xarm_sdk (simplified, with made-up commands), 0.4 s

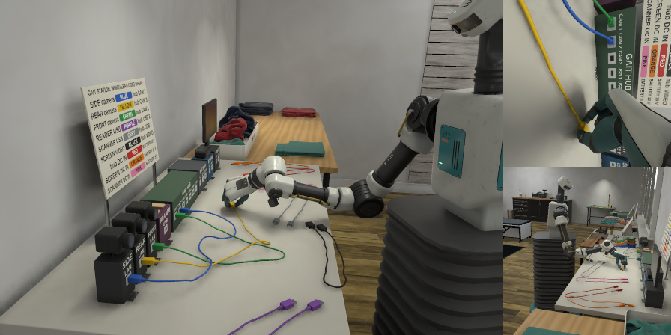R 531 -483 814, 8 -66 -74, 99 12 0, 3, tips 15 33 124, 16 59 126, 6 43 74, -10 41 66, -22 39 59. Base. Camera 675 781 1325, -15 -95 -28, -99 15 2
arm.set_servo_cartesian([531.4, -482.7, 813.7, 179.9, 41.9, 97.0])
arm.set_gripper_position(27)
arm.move_thumb(15.0, 33.2, 124.4)
arm.move_index(15.6, 59.1, 125.9)
arm.move_middle(6.5, 43.4, 73.6)
arm.move_ring(-9.7, 40.6, 65.5)
arm.move_little(-21.5, 38.8, 59.5)
base.move(0.0, 0.0, 0.0)

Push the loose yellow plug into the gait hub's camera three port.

arm.set_servo_cartesian([531.0, -482.3, 829.2, 180.7, 41.9, 100.5])
arm.set_gripper_position(0)
arm.move_thumb(19.0, 63.2, 110.4)
arm.move_index(21.6, 30.1, 110.9)
arm.move_middle(6.5, 43.5, 68.4)
arm.move_ring(-9.7, 40.6, 60.3)
arm.move_little(-20.5, 40.3, 55.2)
base.move(-0.1, 0.0, 0.0)
